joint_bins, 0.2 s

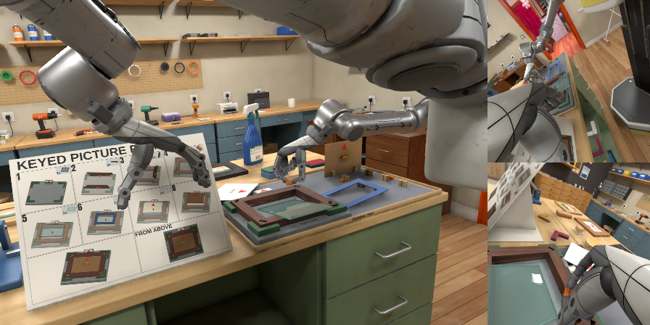R joints 39 50 -58 124 36 -56 55, 566 -84 943, -6 23 -97, 87 48 7, 5, tips 17 35 122, 19 65 124, 7 48 68, -11 47 60. L joints 72 100 -79 123 134 -57 -69, 447 365 1068, 0 0 -100, 5 100 0, 104, tips 7 24 126, 25 -126 126, 7 -127 126, -11 -127 123. Torso joints 796. Base. Camera -61 605 1266, 74 -61 -26, -65 -76 -7

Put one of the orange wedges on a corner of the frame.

125 148 136 114 176 167 103 0 128 128 128 128 128 128 128 128 128 128 128 128 128 128 128 128 128 128 128 254 128 128 128 128 128 128 128 128 128 128 128 128 128 128 128 128
